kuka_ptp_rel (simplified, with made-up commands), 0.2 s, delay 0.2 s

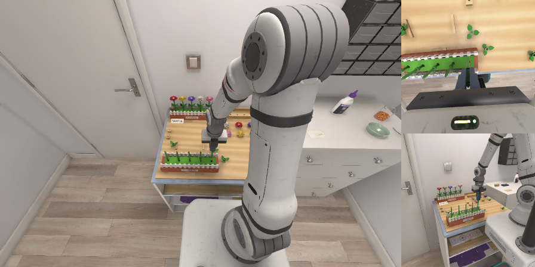R joints -17 18 134 0 28 16, 408 105 174, 0 0 -100, 2 -100 0, 7. Torso joints 587. Base. Head 2 51. Camera 0 152 793, 63 2 -78, 3 -100 0

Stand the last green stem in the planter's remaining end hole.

PTP_REL {A1 -0.08, A2 1.66, A3 0.52, A4 -0.04, A5 -2.19, A6 0.12}
GRIP(0.0)
